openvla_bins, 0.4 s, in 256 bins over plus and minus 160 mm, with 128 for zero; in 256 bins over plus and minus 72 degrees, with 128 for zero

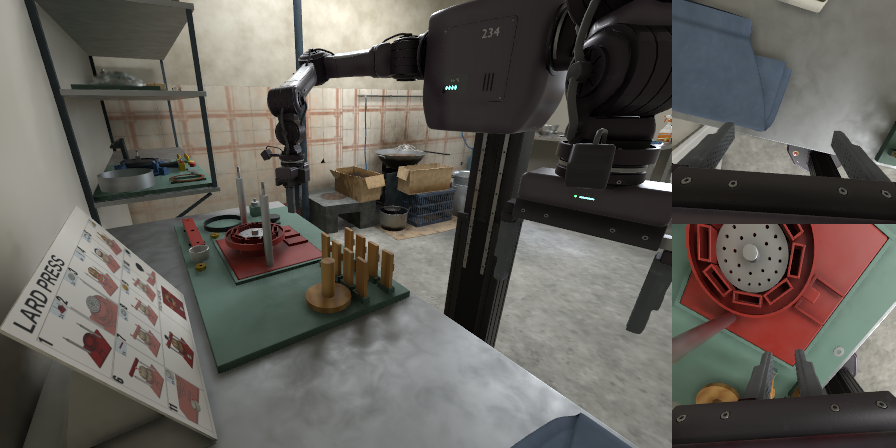R -119 -49 893, 0 93 36, 37 -33 87, 24. L 240 70 329, 1 93 36, -65 -27 71, 110. Base. Camera 451, 0 -93 -36

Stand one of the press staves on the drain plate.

185 154 86 129 174 146 56 128 128 128 128 128 128 255 128 128 128
